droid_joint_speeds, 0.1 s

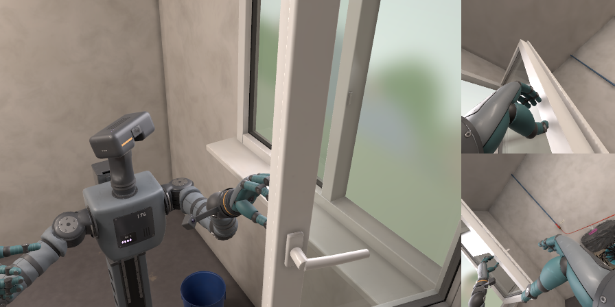R joints 59 60 15 98 -84 67 -113, 420 -301 1403, 37 93 2, 88 -36 30, 96, tips 15 -12 123, 21 106 124, 4 106 125, -13 107 122, -28 104 102. L joints 97 5 -29 59 -29 -35 47, 659 126 1517, 99 15 1, 1 0 -100, 42, tips 15 -19 124, 21 -76 125, 4 -75 125, -12 -76 122, -28 -78 109. Torso joints 723. Camera 1146 -259 2011, -74 44 -51, 50 86 1

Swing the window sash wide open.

[0.00, 0.00, 0.00, 0.00, 0.00, 0.00, 0.00, 0.00, 0.000, 0.000, 0.000, 0.000, 0.000, 0.000, 0.000, 0.000, 0.000, 0.000, 0.000, 0.000, 0.000, 0.000, 0.000, -0.03, 0.01, 0.00, 0.01, -0.02, 0.01, 0.02, 0.57, 0.000, 0.000, 0.000, 0.000, 0.000, 0.000, 0.000, 0.000, 0.000, 0.000, 0.000, 0.000, 0.000, 0.000, 0.000, 0.000]
